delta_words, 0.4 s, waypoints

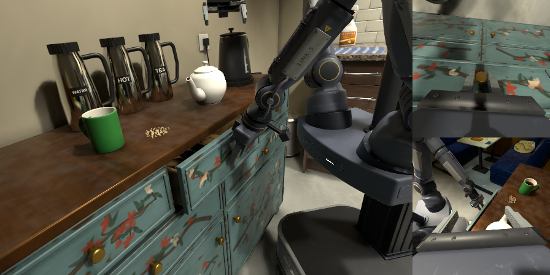R 64 -15 839, -2 57 -82, -100 -5 -1, 110. L 58 357 615, -36 90 26, -59 -1 -81, 28. Camera 412, -4 42 90, 100 9 0

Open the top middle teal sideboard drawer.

R right 1 tipaway 0 L right 70 down 1 near 51 tipaway 0 close 28
